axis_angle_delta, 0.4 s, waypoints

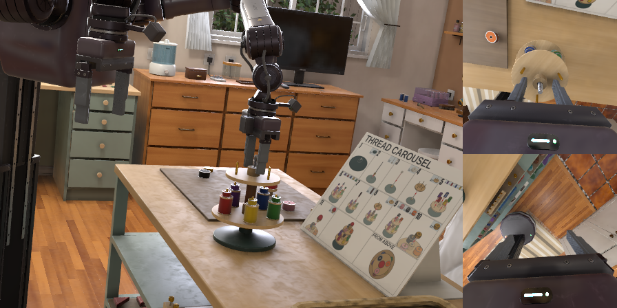R 366 -354 339, -1 0 -100, 0 -100 0, 110. L 509 120 185, 0 0 -100, 70 -72 0, 52. Base. Camera 914 -1335 542, -30 93 -22, 94 33 13

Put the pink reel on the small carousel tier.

right position: -0.1 0.0 0.0; rotation: 1.00 0.04 -0.03 0.1
left position: 0.2 2.9 4.4
base: 0.0 0.0 0.0
